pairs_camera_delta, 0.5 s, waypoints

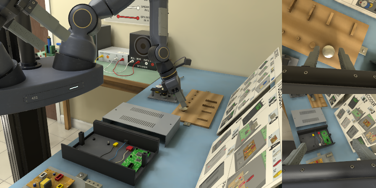R -184 -110 485, 63 51 59, 68 0 -73, 110. L 174 31 1000, 47 84 28, -12 37 -92, 45. Base. Camera 454, 4 -92 -38

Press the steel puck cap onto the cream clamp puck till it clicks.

R: position x=+0 y=+0 z=+0 rotation rx=+0.0 ry=+0.0 rz=-0.1 | L: position x=+5 y=+16 z=+6 rotation rx=-0.2 ry=+0.1 rz=+0.3 grip=-40 | base forward=+0 left=+0 turn_left=+0.0
